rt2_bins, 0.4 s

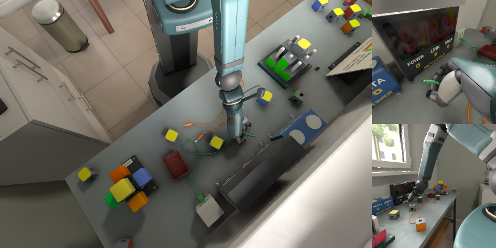R 643 48 22, 39 54 -74, 70 -70 -14, 1, tips 18 34 106, 19 56 108, 7 44 65. Camera 686 -197 639, -25 7 -97, 34 94 -2

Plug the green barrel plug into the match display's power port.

0 134 129 130 163 152 93 255 128 128 128 128 128 128 128 129 128
